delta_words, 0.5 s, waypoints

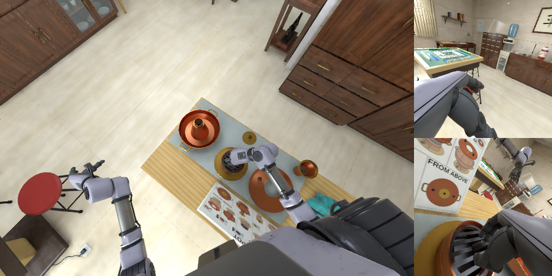R 148 850 148, -9 99 13, -98 -6 -18, 32, tips 15 24 124, 23 71 125, 5 70 125, -11 40 65, -27 38 57. L -530 699 96, -26 72 64, 94 3 34, 96, tips 15 12 123, 26 -105 124, 5 -106 125, -16 -106 122, -40 -102 103. Base. Camera 954, 0 95 31, 100 0 0

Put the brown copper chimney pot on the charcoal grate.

R left 13 up 59 away 33 tipaway 1 cw 2 open 24t500486500i501513500m500514500r500500500l500500502 L right 0 B500500500
